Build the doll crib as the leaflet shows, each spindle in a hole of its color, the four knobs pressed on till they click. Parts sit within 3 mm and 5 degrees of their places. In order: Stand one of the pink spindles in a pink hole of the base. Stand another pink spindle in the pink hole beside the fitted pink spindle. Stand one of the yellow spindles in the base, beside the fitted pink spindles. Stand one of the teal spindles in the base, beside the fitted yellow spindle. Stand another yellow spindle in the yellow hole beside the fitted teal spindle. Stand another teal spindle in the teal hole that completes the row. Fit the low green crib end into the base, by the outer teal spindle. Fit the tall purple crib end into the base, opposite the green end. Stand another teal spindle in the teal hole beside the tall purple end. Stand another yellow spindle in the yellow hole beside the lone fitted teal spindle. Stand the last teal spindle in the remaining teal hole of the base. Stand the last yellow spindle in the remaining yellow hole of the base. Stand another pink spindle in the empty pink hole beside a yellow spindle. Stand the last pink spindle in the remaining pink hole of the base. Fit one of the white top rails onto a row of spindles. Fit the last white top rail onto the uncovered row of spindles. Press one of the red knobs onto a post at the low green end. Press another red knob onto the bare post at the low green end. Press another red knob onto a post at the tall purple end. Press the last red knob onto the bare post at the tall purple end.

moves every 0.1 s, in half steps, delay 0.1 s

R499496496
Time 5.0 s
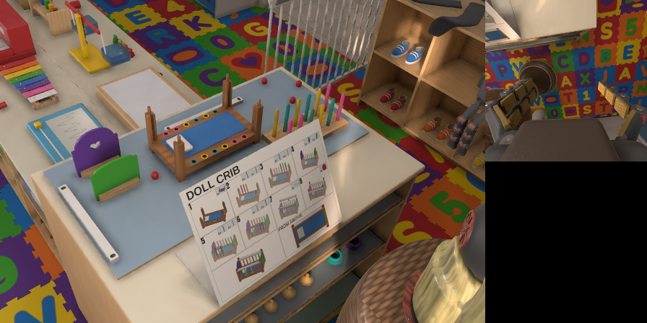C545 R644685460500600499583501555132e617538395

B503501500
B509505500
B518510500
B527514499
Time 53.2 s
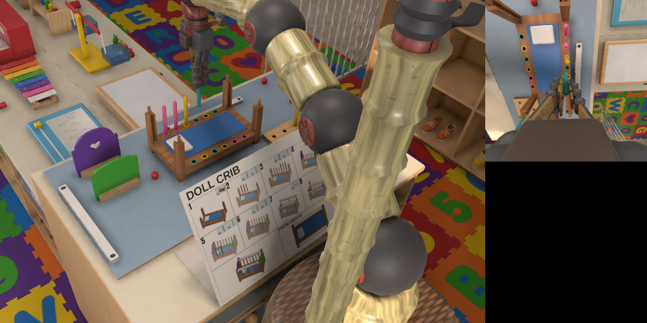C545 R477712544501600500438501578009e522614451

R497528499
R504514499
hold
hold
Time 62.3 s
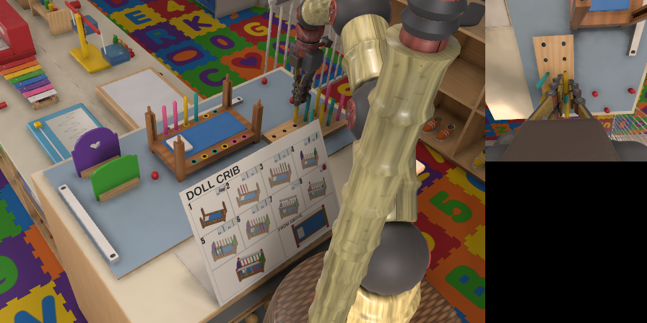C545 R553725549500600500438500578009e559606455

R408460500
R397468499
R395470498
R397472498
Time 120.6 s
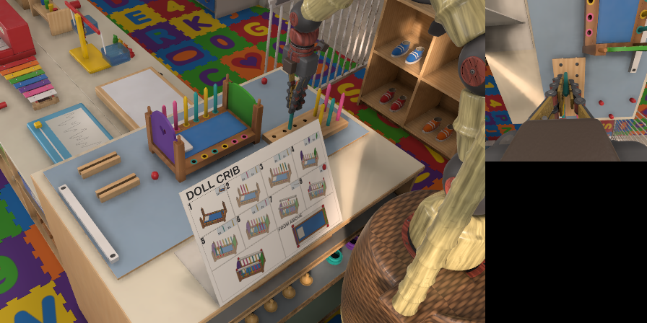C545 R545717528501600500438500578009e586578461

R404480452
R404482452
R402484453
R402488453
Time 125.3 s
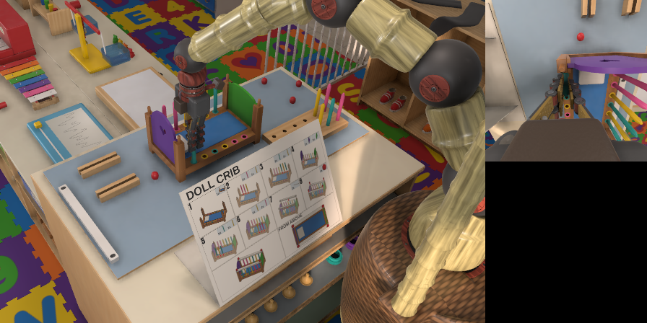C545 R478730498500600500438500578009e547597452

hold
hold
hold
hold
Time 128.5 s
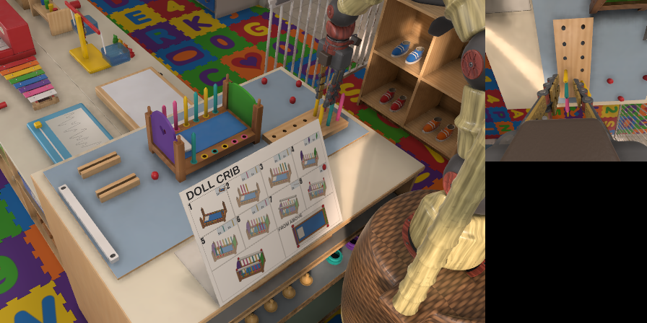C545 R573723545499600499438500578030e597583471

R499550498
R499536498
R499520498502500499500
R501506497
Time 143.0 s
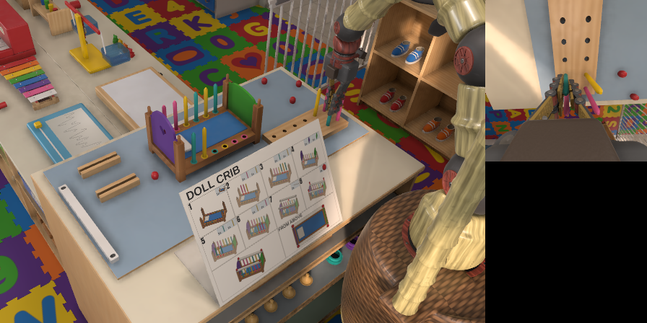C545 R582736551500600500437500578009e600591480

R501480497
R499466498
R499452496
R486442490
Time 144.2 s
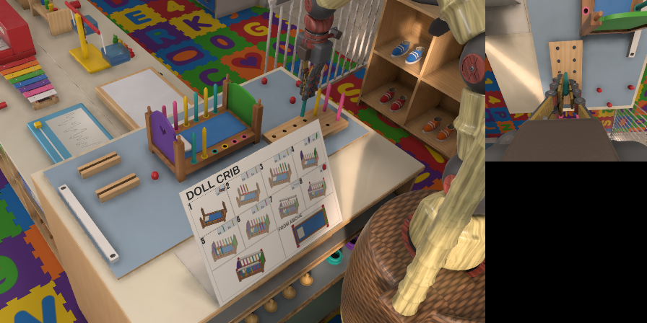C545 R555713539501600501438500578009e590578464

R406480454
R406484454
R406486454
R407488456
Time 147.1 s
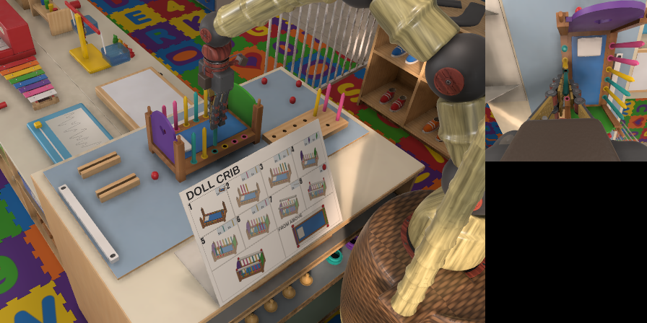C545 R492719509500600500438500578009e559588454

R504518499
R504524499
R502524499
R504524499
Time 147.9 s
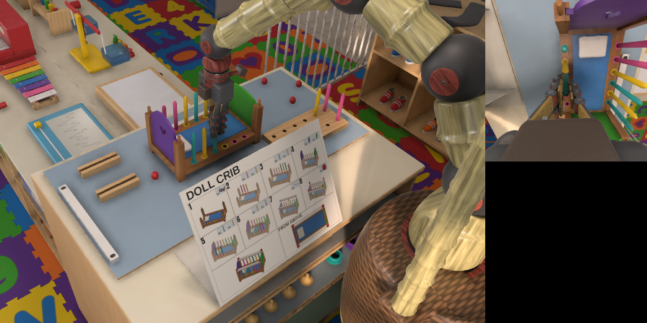C545 R492727509500600500438500578009e556593456

R506528498
R506520498
hold
hold
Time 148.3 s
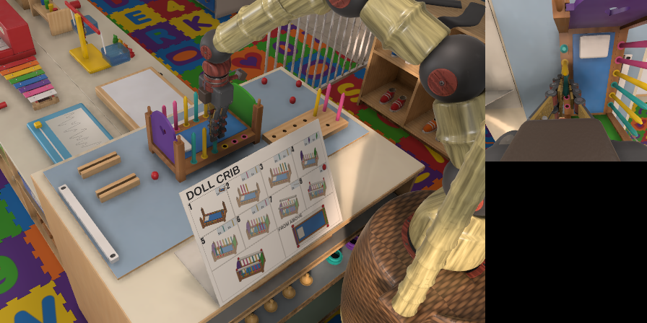C545 R492730509500600500438500578009e555594457

R506510498
R506506498
R506502498
R506500498500500500512
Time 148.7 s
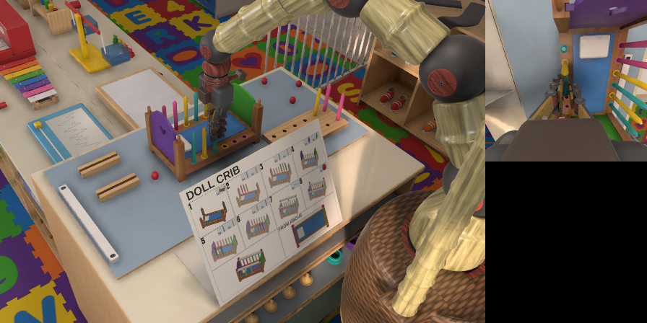C545 R492730509500600500438500578009e555594457

hold
hold
hold
hold
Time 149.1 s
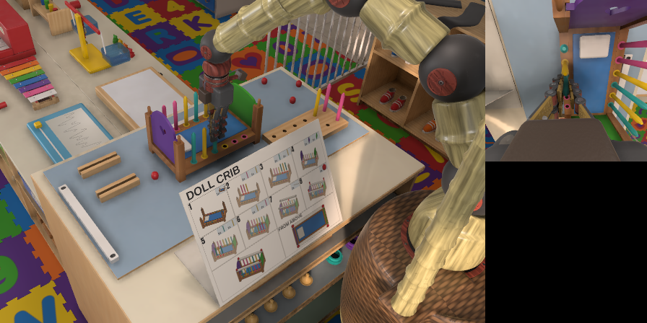C545 R492731509500600500438500578012e555594457

R502494499
R502492499
R502484499
R502470499
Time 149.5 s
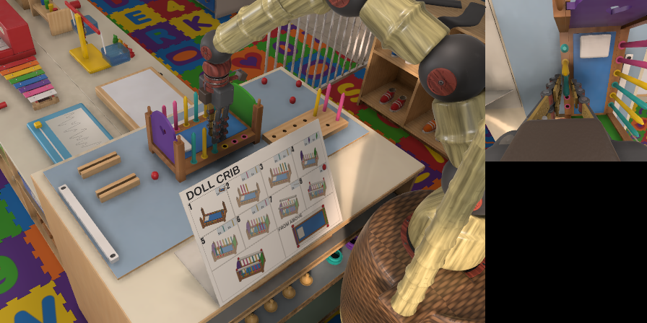C545 R492730509500600500438500578021e555594457

R504446499
R507426502
R518418508
R532422518500500500509
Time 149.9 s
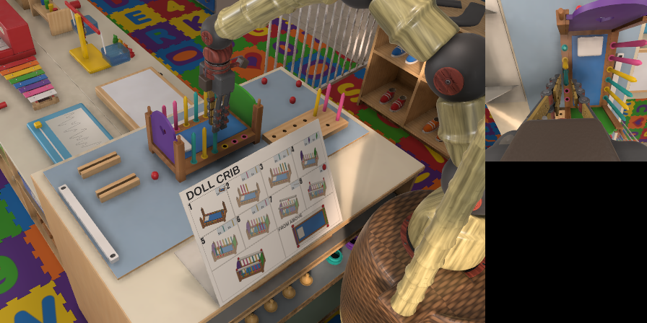C545 R493718510500600501438500578021e559589454

R556440535
R576458551
R591478560
R595490561
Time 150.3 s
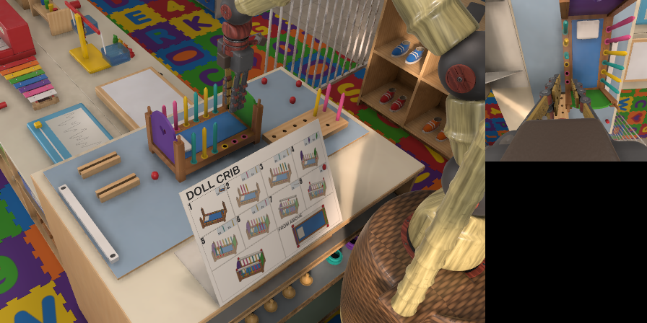C545 R506707518500600500438499578027e568581454

R595498561
R595504561
R595506561
R595508561
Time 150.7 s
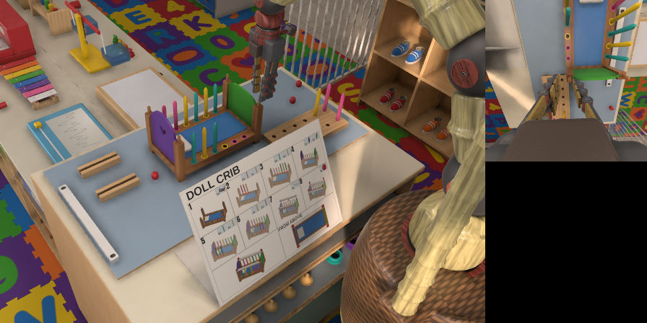C545 R526708532499600500438500578030e577580460

R595510561
R595514561
R595516561
R595518561
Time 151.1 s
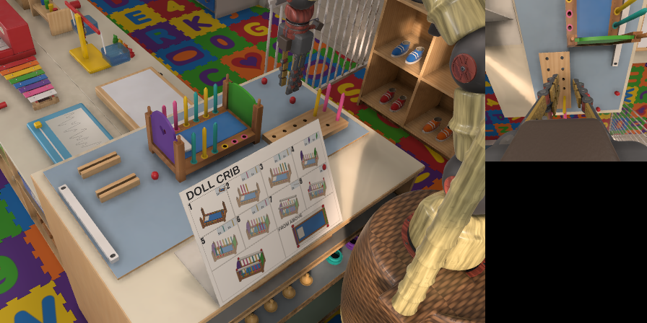C545 R546711546499600500438500578030e585582467

R592518560
R589524557
R576530549
R561536539
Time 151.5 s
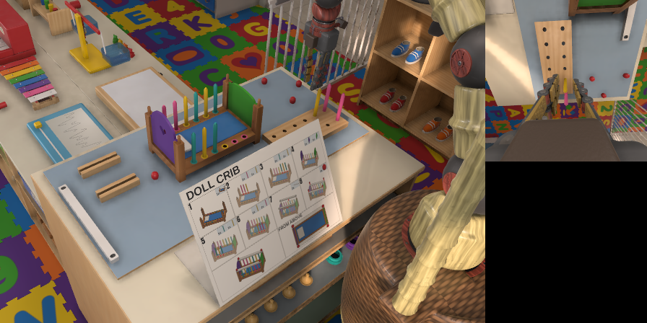C545 R566716559499600499438500578030e593586476

R536548523
R514558510
R502560499
R499554496
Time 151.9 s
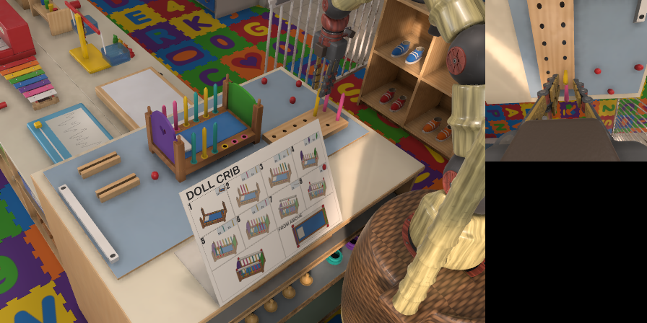C545 R573728564499600499438500578030e596593483

R500538496
R499522498
R499508498
hold
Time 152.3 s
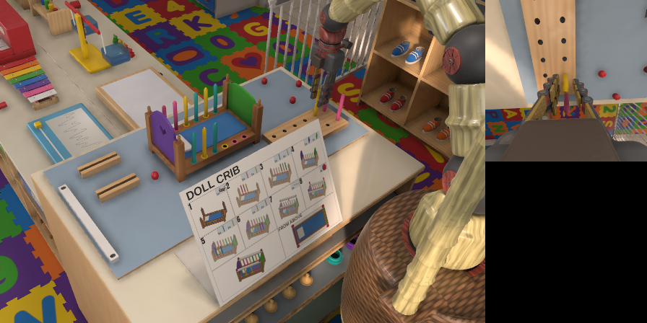C545 R573736563500600500438500578030e595598486

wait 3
R499496496
R496496495
hold
hold
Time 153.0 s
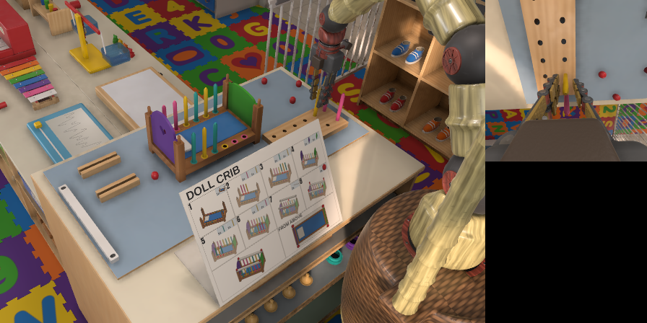C545 R572736563500600500438500578030e595598486

R501496497
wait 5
R499496498500500500470
hold
hold
hold
hold
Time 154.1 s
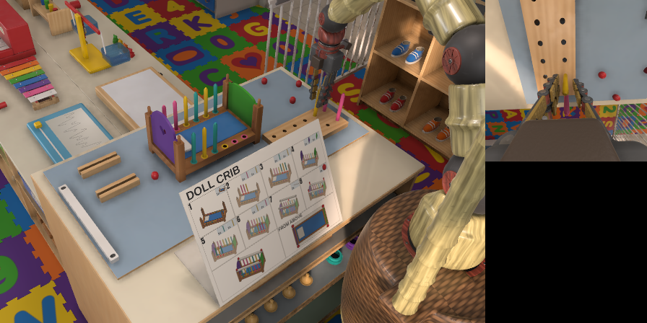C545 R572736563500600500438500578028e595598486

hold
hold
hold
hold
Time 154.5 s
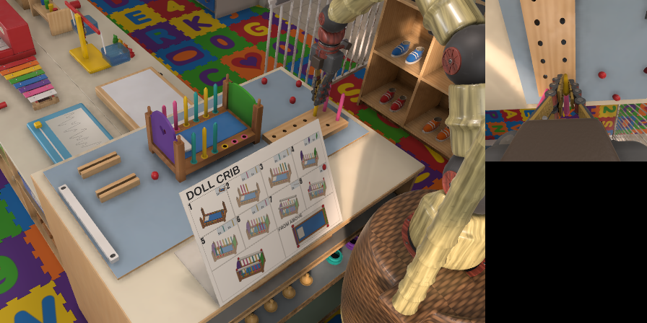C545 R572736563500600500438500578009e595598486

hold
R501490497
R501480497
R499466498
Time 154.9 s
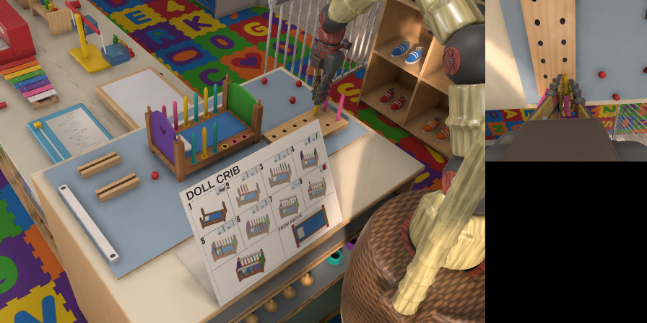C545 R572735563500600500438500578009e595598486

R499454496
R490438491
R479424482
R462418471
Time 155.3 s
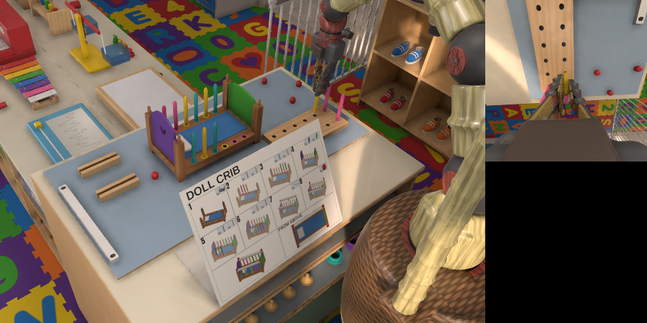C545 R571725562499600500438499578009e596593482

R445422461
R434428454
R429432452
R426434450
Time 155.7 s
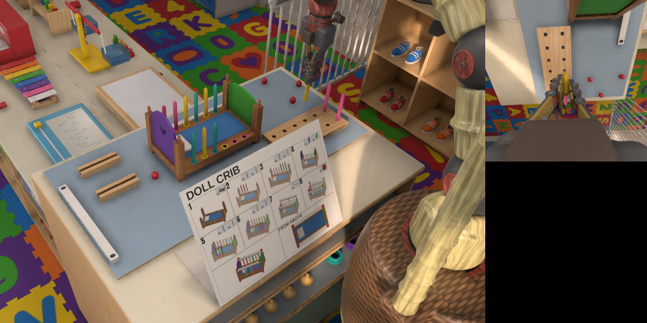C545 R559709554500600501438500578009e593583472

R426440449
R423446447
R420450446
R420454444
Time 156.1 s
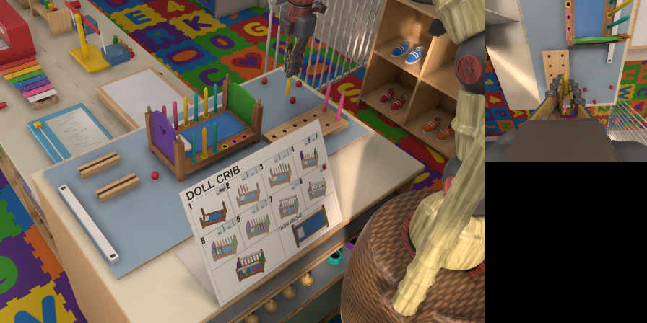C545 R542696543500600501438500578009e588577463

R419460442
R417468443
R415480442
R415498444
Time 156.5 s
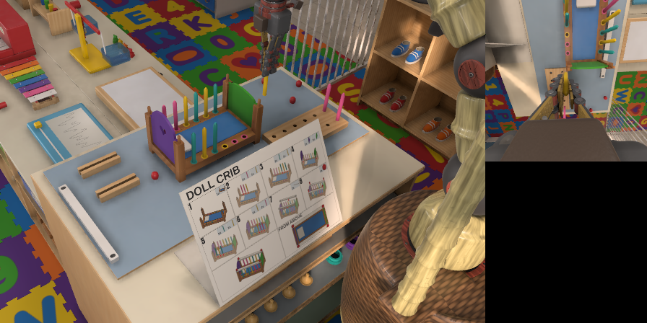C545 R524689531501600501438500578009e582574455

R418518445
R426540449
R437560457
R453576466
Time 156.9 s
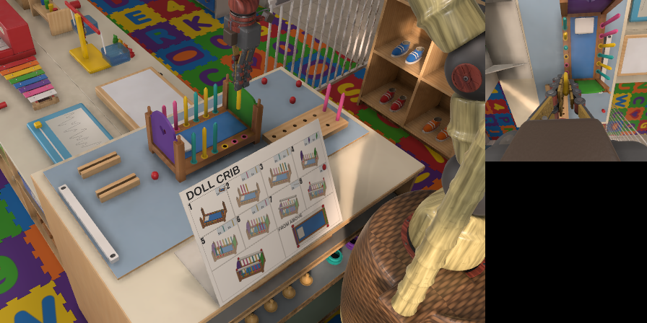C545 R506695519501600500438500578009e573576452

R471584479
R484578487
R496564495
R501546497
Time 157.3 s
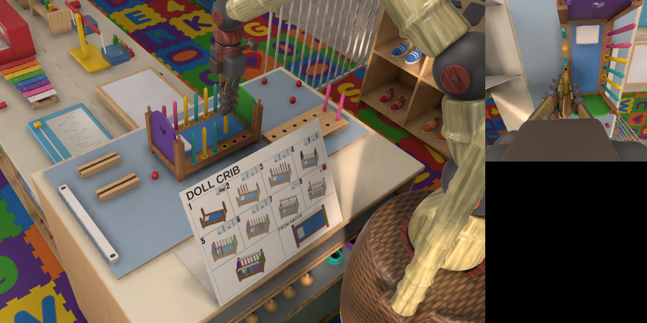C545 R499713515501600500438500578009e564584454

R504528499
R504514499
hold
hold
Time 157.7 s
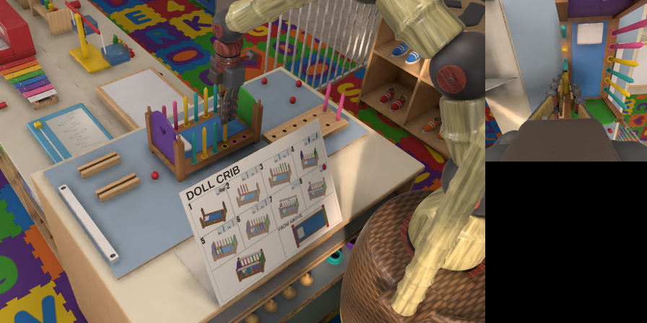C545 R499719515500600500438500578009e562587456

hold
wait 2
R505496502
hold
hold
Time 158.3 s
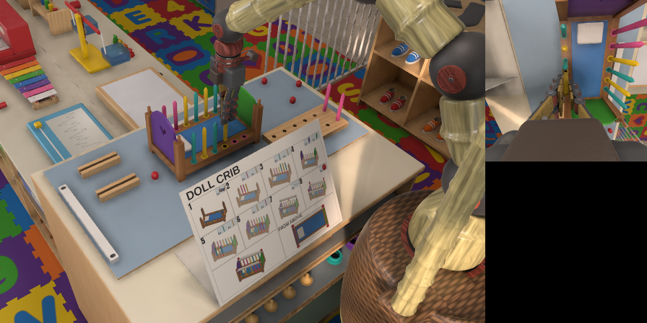C545 R499719515500600500438500578009e562587456

hold
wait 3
R502508499
R502520499
R502526499
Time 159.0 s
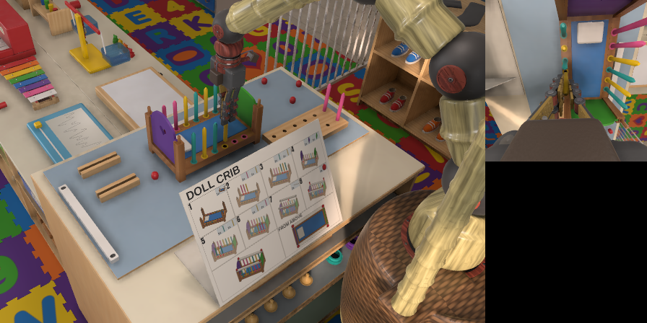C545 R499720515500600500438500578009e562588457

R502524499
R504522499
R504522499
R504526499
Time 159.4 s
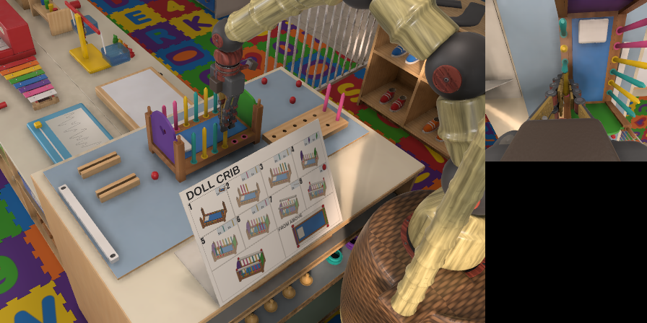C545 R499726515500600500438500578009e560591458

R504528499
R506528498
R506524498
R506516498
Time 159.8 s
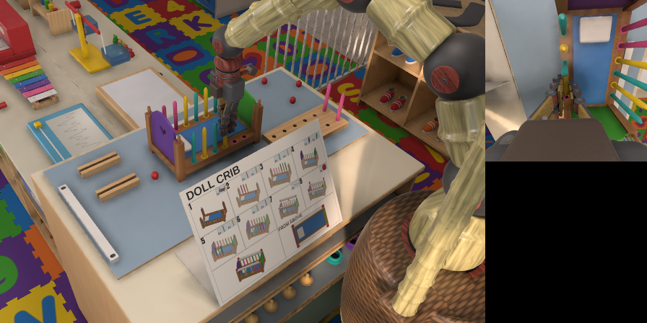C545 R499730515500600500438500578009e559593460

hold
hold
R504512499
R504508499
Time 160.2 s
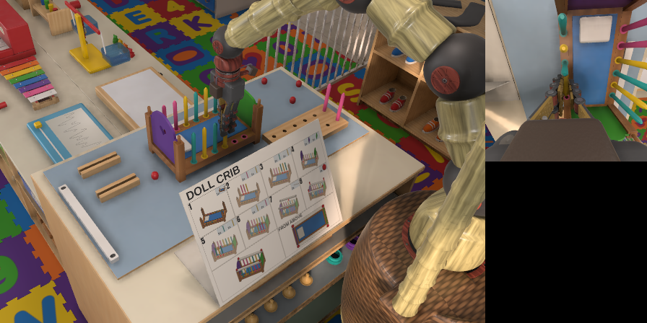C545 R499730515500600500438500578009e559594460

R504504499
R504500499500500500512
hold
hold
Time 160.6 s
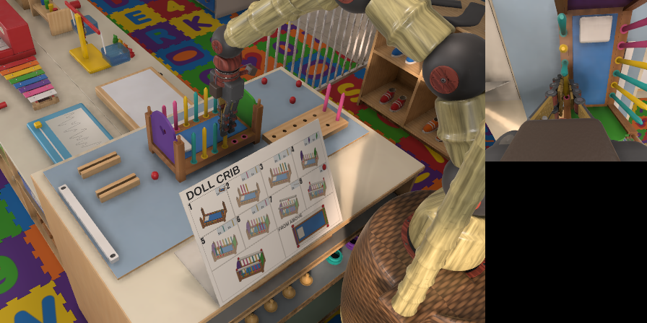C545 R499730515500600500438501578009e559594460

hold
hold
hold
R504492499
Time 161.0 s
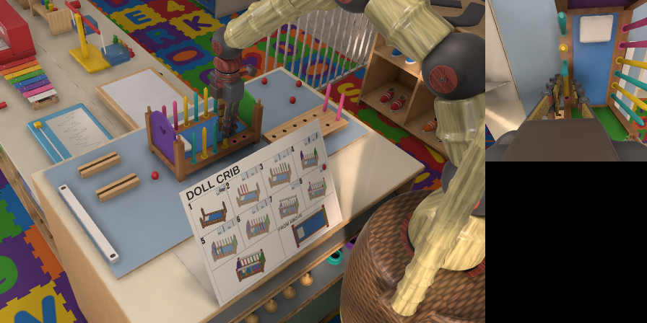C545 R499731515500600500438500578021e559594460

R504486499
R502474499
R502452499
R504432500
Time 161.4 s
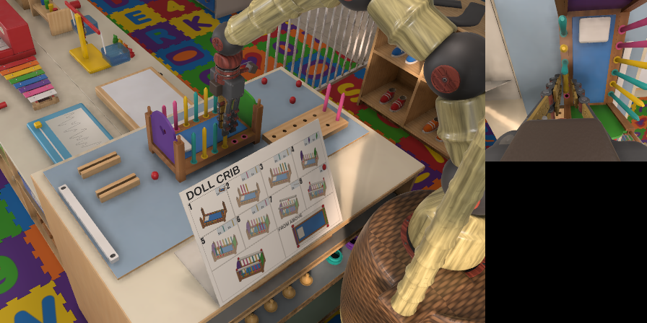C545 R499727515500600500438500578021e560592459

R513416506
R524414513500500500509
R546428528
R565450542
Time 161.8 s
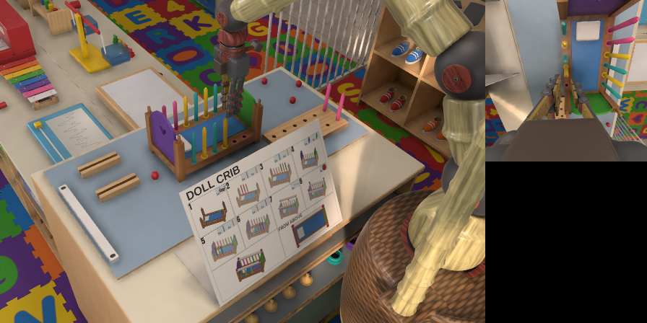C545 R503710517500600501438500578021e565584455

R579470552
R587484557
R592494558
R592502558
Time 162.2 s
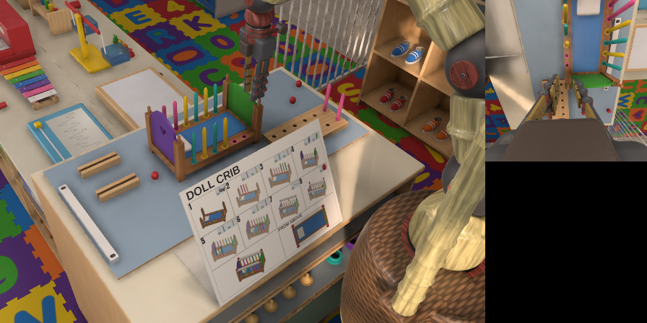C545 R520705529500600500438500578030e575580458

R590506559
R590508559
R590510559
R591512556
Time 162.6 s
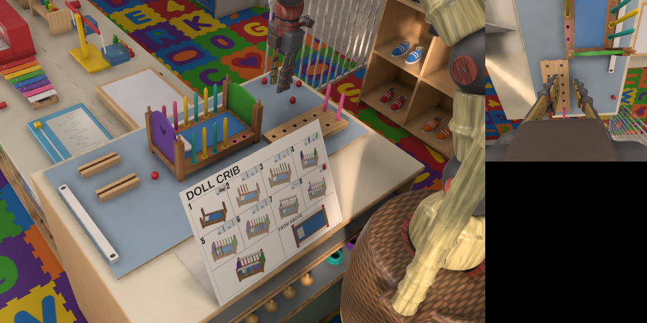C545 R539707542500600500438500578030e583580464

R591514556
R589514557
R587516557
R587520557
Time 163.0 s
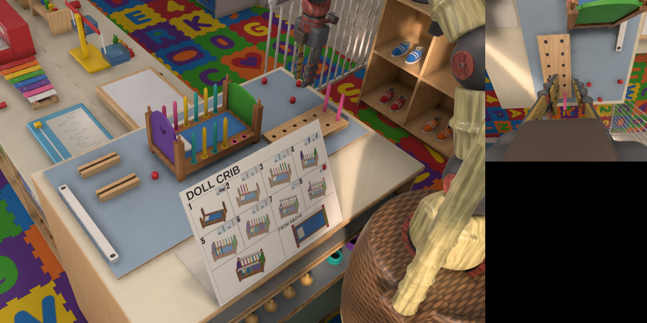C545 R558711554500600499438500578030e591583471

R587524555
R581528551
R567532542
R550538531
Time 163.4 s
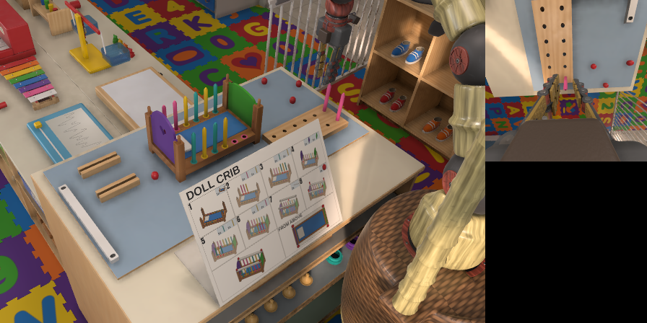C545 R576717567499600499438500578030e598589480

R529550515
R510558505
R499558498
R499550496
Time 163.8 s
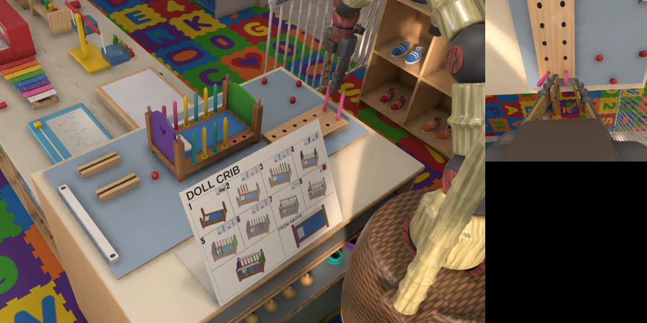C545 R581729570500600499438501578030e601596487

R499534496
R499520498
hold
hold
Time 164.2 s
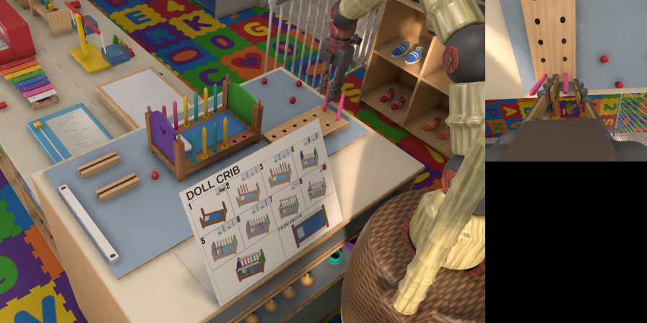C545 R581736570500600500438500578030e600601490

hold
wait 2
R498498494
hold
hold
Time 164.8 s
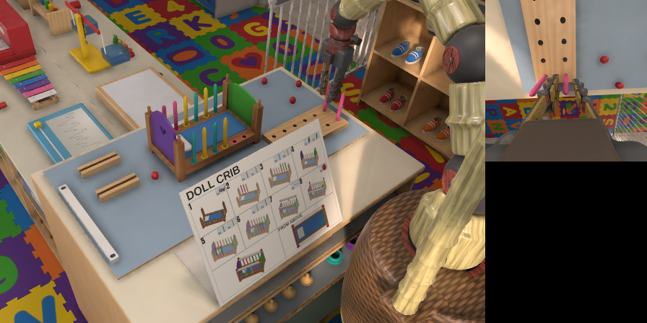C545 R581736570500600500438500578030e600601490

hold
R499496498500500500470
hold
hold
R499496496
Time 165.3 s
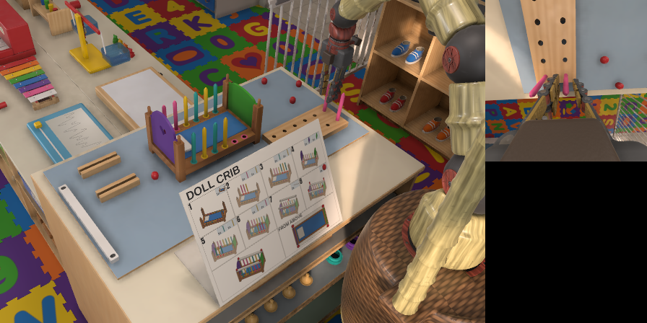C545 R581736570500600500438500578027e600601490

hold
hold
hold
hold
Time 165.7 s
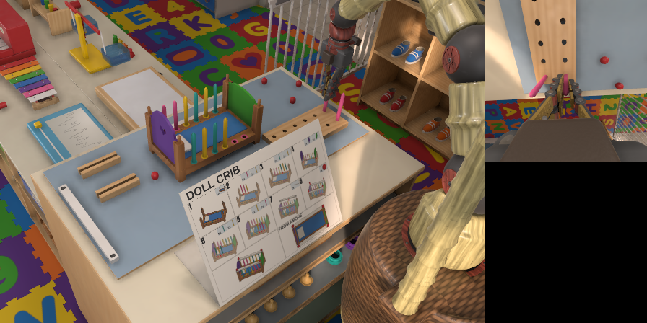C545 R581736570500600500438500578009e600601490

R499490498
R499480498
R499468496
R498454494
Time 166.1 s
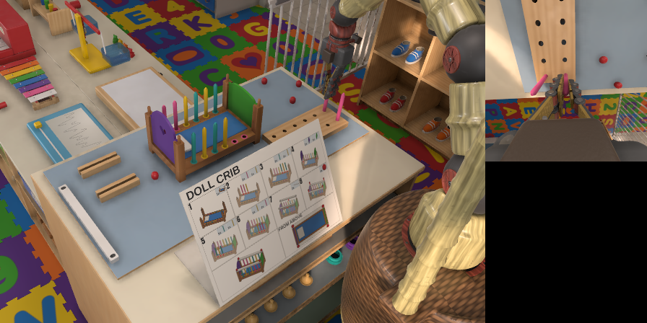C545 R581734570500600500438500578009e600600489

R488440490
R468434476
R448430464
R437430455
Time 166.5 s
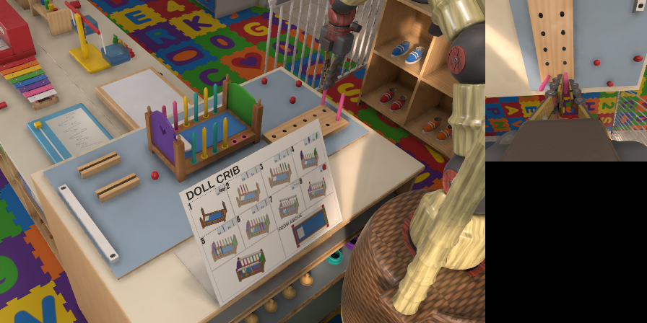C545 R576722567500600500438500578009e599593484

R429432452
R428436450
R428438450
R426440449
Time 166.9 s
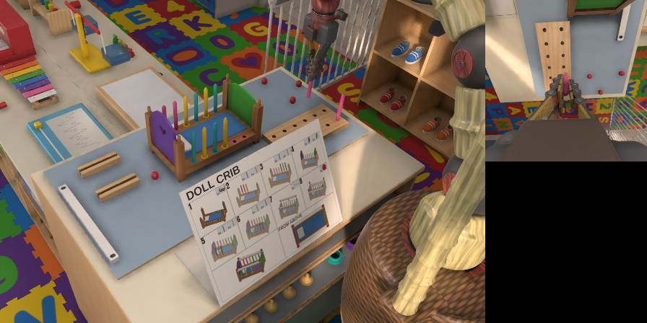C545 R561708557500600501438500578009e594584474

R423440447
R423442447
R423448447
R422454446
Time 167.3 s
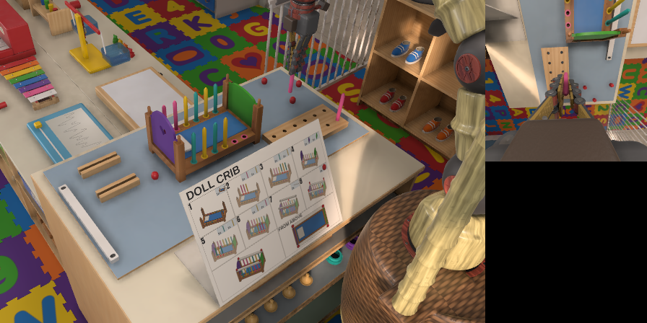C545 R544696546501600500438500578009e588577464

R419462442
R416470441
R415488442
R417510443
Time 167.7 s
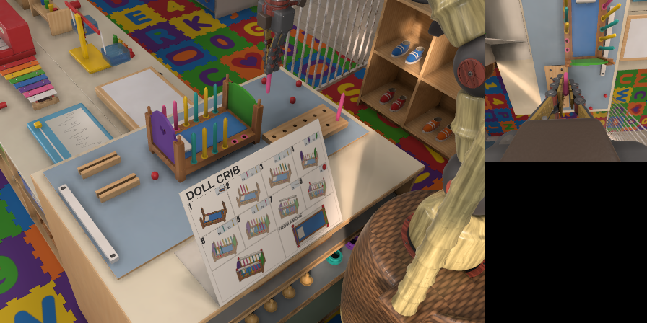C545 R526689533501600501438500578009e582574456

R426536449
R437558457
R451576467
R469584479
